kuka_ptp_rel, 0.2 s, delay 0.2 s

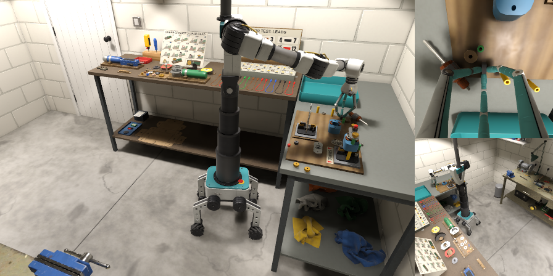R joints 71 2 -90 56 75 -79 -81, 667 44 874, 0 0 -100, -72 69 0, 10, tips 0 -12 199, 11 7 199, -9 5 199. Torso joints 478. Base. Camera 22 -1445 1658, -9 83 -54, 100 9 -2

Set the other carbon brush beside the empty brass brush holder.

PTP_REL {A1 0.35, A2 0.60, A3 0.20, A4 1.26, A5 0.18, A6 -0.52, A7 -0.21}
GRIP(0.0)
SET_index({index_x 1.9, index_y 0.4, index_z 0.7})
SET_middle({middle_x -2.0, middle_y 1.2, middle_z 1.1})
